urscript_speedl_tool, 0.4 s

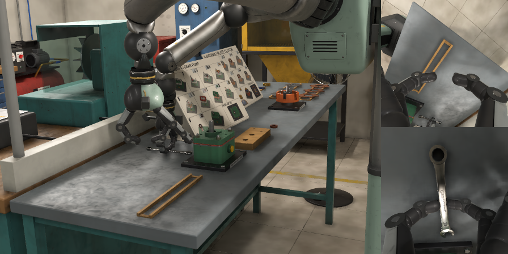R -96 510 1649, 0 100 2, 41 -2 91, 9, tips 0 -16 129, 23 103 129, 0 11 131, -23 103 129. L -118 331 1140, -1 100 0, -100 -1 -6, 24, tips 0 22 129, 23 -102 129, 0 -20 130, -23 -101 131. Base. Camera 511, -1 25 97, 100 4 0

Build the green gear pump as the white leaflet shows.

speedl(in_tool([0.001, 0.000, 0.001, 0.00, 0.00, 0.00]), a=5) # right
rq_move(255) # right
set_thumb([0.000, -0.001, -0.004]) # right
set_index([0.000, -0.012, 0.010]) # right
set_middle([0.000, -0.005, -0.007]) # right
set_ring([0.000, -0.013, 0.012]) # right
speedl(in_tool([0.000, 0.000, 0.000, 0.00, 0.00, 0.00]), a=5) # left
rq_move(206) # left
set_thumb([0.000, 0.000, 0.000]) # left
set_index([0.000, 0.000, 0.000]) # left
set_middle([0.000, 0.000, 0.000]) # left
set_ring([0.000, 0.000, 0.000]) # left
set_base([0.000, 0.000, 0.000])
